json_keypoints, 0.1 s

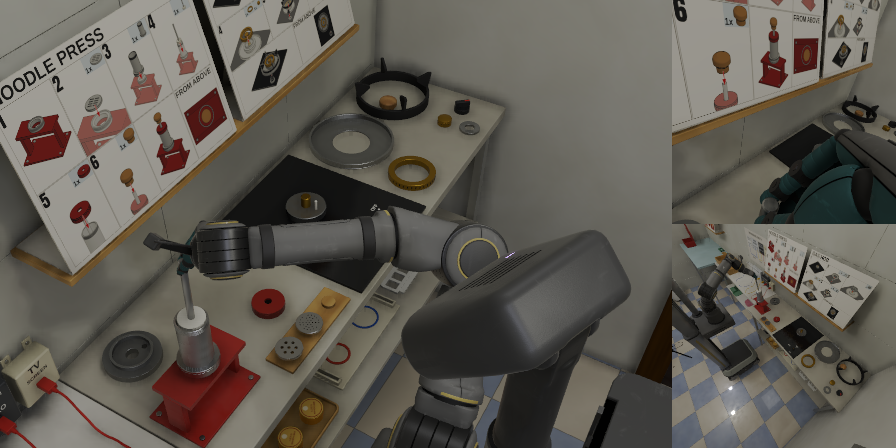R 490 -49 350, 50 16 -85, 31 -95 0, 5, tips 13 27 105, 19 46 107, 4 45 105. Base. Camera -104 538 1186, 36 -63 -69, -87 -50 0
{"arm": {"points": [430.0, -68.7, 452.3, 486.1, -36.8, 350.4, 493.9, -61.0, 350.3], "thumb": [12.9, 27.3, 105.2], "index": [18.9, 45.7, 106.6], "middle": [3.8, 44.9, 104.8]}, "base": [0.0, 0.0, 0.000]}

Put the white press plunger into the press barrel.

{"arm": {"points": [431.7, -68.3, 429.2, 488.7, -39.0, 327.2, 494.8, -58.0, 327.2], "thumb": [15.7, 35.5, 103.0], "index": [17.9, 39.4, 104.7], "middle": [3.8, 44.7, 104.8]}}
